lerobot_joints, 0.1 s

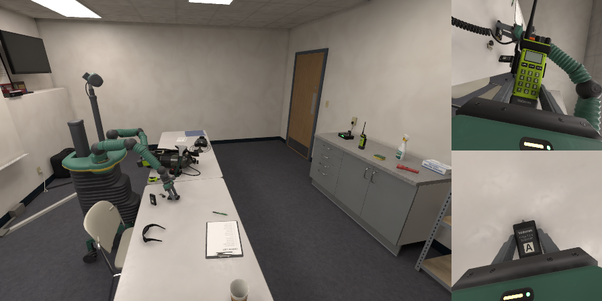R joints 23 72 4 69 -3 19 -4, 645 -410 29, 33 -9 -94, -27 -96 0, 53. L joints 53 96 64 127 -138 -9 104, 393 -115 239, 12 -98 -15, -18 -17 97, 58. Torso joints 670. Base. Camera 757 -1997 1045, 19 91 -36, 98 -20 0
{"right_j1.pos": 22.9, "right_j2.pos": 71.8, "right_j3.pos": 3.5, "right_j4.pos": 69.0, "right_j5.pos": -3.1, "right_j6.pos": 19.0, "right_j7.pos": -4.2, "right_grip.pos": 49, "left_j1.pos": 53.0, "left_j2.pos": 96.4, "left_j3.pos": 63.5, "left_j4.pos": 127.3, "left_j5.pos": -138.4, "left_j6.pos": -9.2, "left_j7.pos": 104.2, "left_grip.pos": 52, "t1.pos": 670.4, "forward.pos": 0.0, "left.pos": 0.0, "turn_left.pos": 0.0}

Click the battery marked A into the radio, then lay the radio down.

{"right_j1.pos": 26.1, "right_j2.pos": 65.7, "right_j3.pos": 7.0, "right_j4.pos": 74.5, "right_j5.pos": -2.5, "right_j6.pos": 20.5, "right_j7.pos": -6.5, "right_grip.pos": 40, "left_j1.pos": 53.3, "left_j2.pos": 96.7, "left_j3.pos": 63.6, "left_j4.pos": 127.5, "left_j5.pos": -138.6, "left_j6.pos": -9.2, "left_j7.pos": 103.8, "left_grip.pos": 43, "t1.pos": 670.7, "forward.pos": 0.1, "left.pos": 0.0, "turn_left.pos": 0.0}
